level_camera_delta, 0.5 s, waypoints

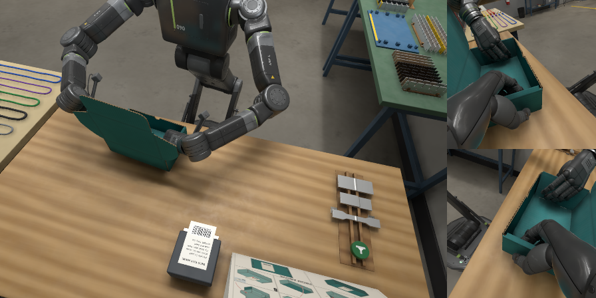R -339 735 617, 0 92 39, 95 12 -29, 4, tips 19 38 123, 21 57 124, 5 58 124, -12 57 121, -27 59 109. L -123 727 538, 10 88 46, 94 7 -32, 18, tips 15 -31 123, 21 -63 125, 4 -65 125, -13 -66 121, -27 -64 109. Base. Camera 762, 4 82 57, 100 -5 0

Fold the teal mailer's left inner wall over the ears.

R500505502500500501496t502522490i499489495m500495497r500498500l499500500 L501504500502499499482t503474490i500514496m501508498r500504499l500501500 B500500500
